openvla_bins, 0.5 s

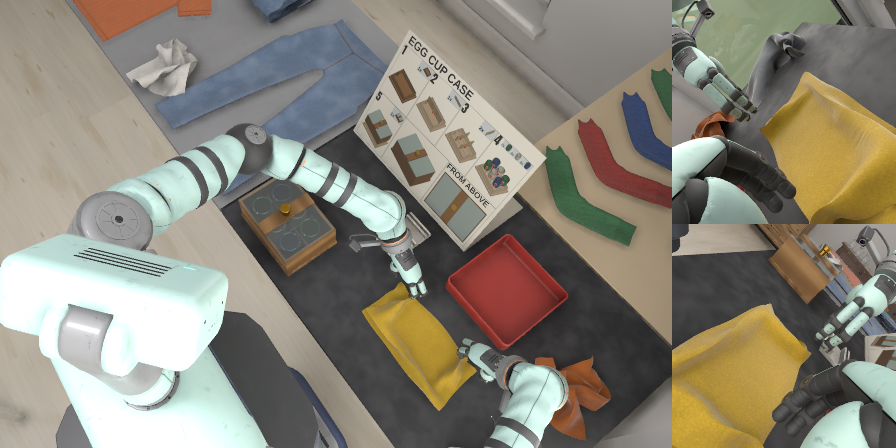R 275 284 1153, -1 41 91, -59 -74 32, 43, tips 12 11 105, 18 67 105, 3 67 106. L 147 129 1229, 3 45 89, -62 -69 37, 43, tips 13 -12 105, 18 -67 106, 3 -67 105. Base. Camera 1228, 0 -43 -90

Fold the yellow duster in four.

136 126 98 128 128 128 156 129 126 128 128 129 128 128 129 128 120 107 108 128 128 128 158 128 130 128 128 126 128 128 126 128 128 128 128
